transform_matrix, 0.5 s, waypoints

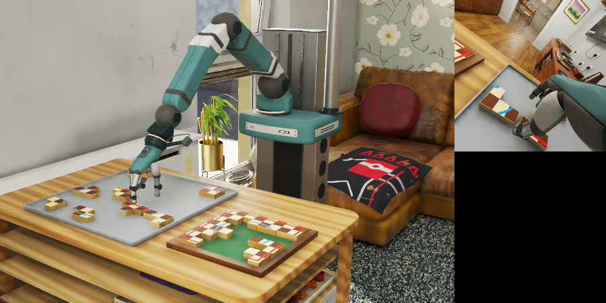R 714 -16 68, 1 6 -100, 99 -13 1, 44, tips 15 7 124, 15 87 126, 6 43 74. Base. Camera 1786 1024 610, -79 -56 -27, -58 82 0
matrix: 0.132 0.991 0.014 0.714 0.989 -0.132 0.060 -0.016 0.061 0.006 -0.998 0.068; gripper: 0.044; thumb: 0.015 0.007 0.124; index: 0.015 0.087 0.126; middle: 0.006 0.043 0.074
base: 0.000 0.000 0.000

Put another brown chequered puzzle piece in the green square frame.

matrix: 0.141 0.990 0.006 0.715 0.990 -0.141 0.004 -0.074 0.005 0.005 -1.000 0.046
